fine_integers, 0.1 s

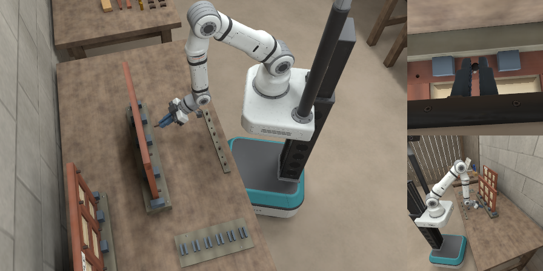R 510 221 74, 73 34 -60, -42 91 1, 9. Base. Camera 177 1111 1334, 9 -56 -82, -99 -16 0
50964,22079,7398,-4735,21694,2463,895,0,0,0

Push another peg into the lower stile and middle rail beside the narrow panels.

53592,22795,7363,-4437,20162,2703,0,0,3,0
